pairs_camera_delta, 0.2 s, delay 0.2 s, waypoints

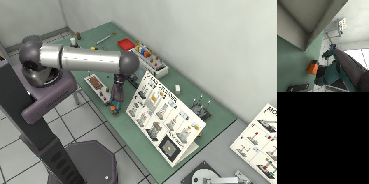R -146 82 1190, -49 69 54, 29 71 -64, 78, tips 15 0 124, 24 93 125, 7 93 125, -10 40 66, -21 39 59. Base. Camera 1009, 0 -66 -75

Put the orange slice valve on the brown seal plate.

position x=-1 y=+2 z=+5 grip=-8 thumb thumb_x=+0 thumb_y=+6 thumb_z=+0 index index_x=+0 index_y=-5 index_z=+0 middle middle_x=+0 middle_y=-5 middle_z=+0 ring ring_x=+0 ring_y=+0 ring_z=+0 little little_x=+0 little_y=+0 little_z=+0
